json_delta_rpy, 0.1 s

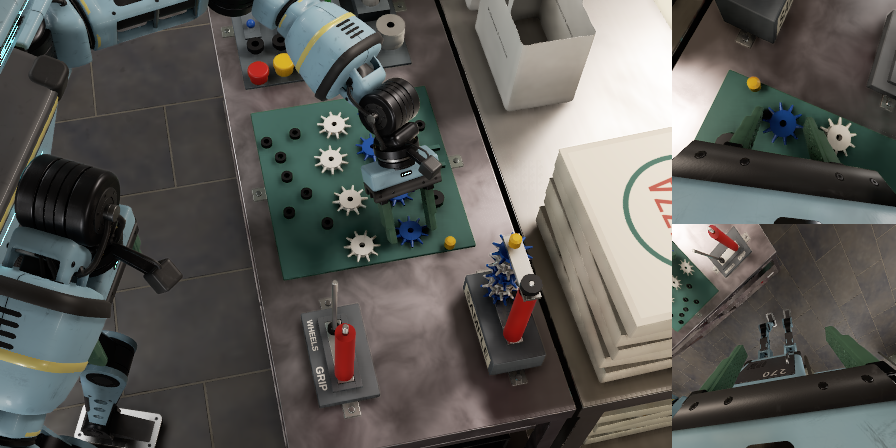R 336 -145 403, 0 0 -100, 0 -100 0, 110. L 616 250 16, 30 -45 -84, -83 -56 1, 57. Base. Camera 658 -548 1334, -10 51 -86, 98 21 0

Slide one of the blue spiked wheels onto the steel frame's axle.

{"left": {"position": {"x": -0.5, "y": -0.6, "z": 8.5}, "grip": 0.43}}
